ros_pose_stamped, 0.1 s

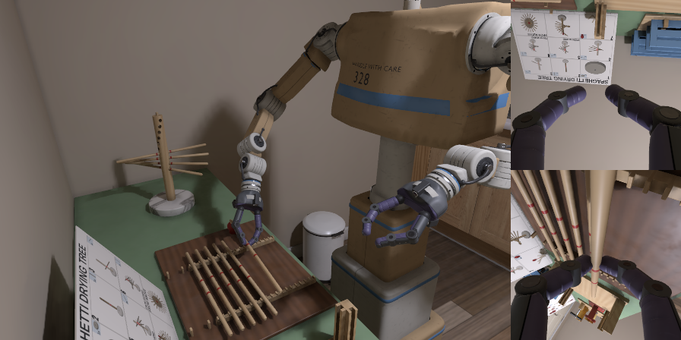R 454 -114 86, 42 56 -71, -87 5 -48, 4, tips 0 -11 146, 0 10 146. L 359 257 284, 89 -12 -44, 7 99 -11, 18, tips 0 17 146, 0 -17 146. Base. Camera 792 621 654, -42 -82 -39, -88 48 -5
right_pose: {position: {x: 0.4535, y: -0.1136, z: 0.0862}, orientation: {x: -0.689, y: 0.617, z: 0.032, w: 0.378}}
right_gripper: {position: 0.0042}
right_thumb: {thumb_x: 0.0000, thumb_y: -0.0105, thumb_z: 0.1455}
right_index: {index_x: 0.0000, index_y: 0.0103, index_z: 0.1461}
left_pose: {position: {x: 0.3593, y: 0.2565, z: 0.2839}, orientation: {x: 0.003, y: 0.849, z: -0.067, w: 0.524}}
left_gripper: {position: 0.0181}
left_thumb: {thumb_x: 0.0000, thumb_y: 0.0174, thumb_z: 0.1456}
left_index: {index_x: 0.0000, index_y: -0.0173, index_z: 0.1465}
base: {forward: 0.0000, left: 0.0000, turn_left: 0.000}

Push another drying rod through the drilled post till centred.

right_pose: {position: {x: 0.4438, y: -0.1454, z: 0.1274}, orientation: {x: -0.665, y: 0.643, z: 0.029, w: 0.379}}
right_gripper: {position: 0.0000}
right_thumb: {thumb_x: 0.0000, thumb_y: 0.0007, thumb_z: 0.1407}
right_index: {index_x: 0.0000, index_y: -0.0058, index_z: 0.1388}
left_pose: {position: {x: 0.3590, y: 0.2562, z: 0.2841}, orientation: {x: 0.002, y: 0.849, z: -0.066, w: 0.524}}
left_gripper: {position: 0.0185}
left_thumb: {thumb_x: 0.0000, thumb_y: 0.0177, thumb_z: 0.1457}
left_index: {index_x: 0.0000, index_y: -0.0177, index_z: 0.1462}
